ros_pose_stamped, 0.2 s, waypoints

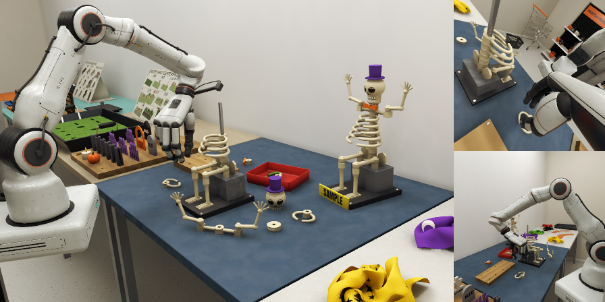R 458 240 111, 1 -1 -100, -62 -79 0, 31, tips 21 40 176, 34 93 178, 9 93 178, -14 57 94, -30 55 84. Camera 414 -1126 542, 13 94 -30, 98 -16 -7
pose: {position: {x: 0.4583, y: 0.2396, z: 0.1107}, orientation: {x: 0.945, y: -0.327, z: 0.009, w: 0.004}}
gripper: {position: 0.0310}
thumb: {thumb_x: 0.0210, thumb_y: 0.0405, thumb_z: 0.1765}
index: {index_x: 0.0336, index_y: 0.0928, index_z: 0.1777}
middle: {middle_x: 0.0091, middle_y: 0.0927, middle_z: 0.1778}
ring: {ring_x: -0.0142, ring_y: 0.0568, ring_z: 0.0939}
little: {little_x: -0.0302, little_y: 0.0555, little_z: 0.0843}

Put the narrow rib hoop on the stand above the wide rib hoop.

pose: {position: {x: 0.4262, y: 0.2457, z: 0.1042}, orientation: {x: 0.919, y: -0.394, z: 0.003, w: 0.006}}
gripper: {position: 0.0312}
thumb: {thumb_x: 0.0212, thumb_y: 0.0408, thumb_z: 0.1765}
index: {index_x: 0.0335, index_y: 0.0929, index_z: 0.1777}
middle: {middle_x: 0.0091, middle_y: 0.0926, middle_z: 0.1778}
ring: {ring_x: -0.0143, ring_y: 0.0572, ring_z: 0.0935}
little: {little_x: -0.0302, little_y: 0.0561, little_z: 0.0838}
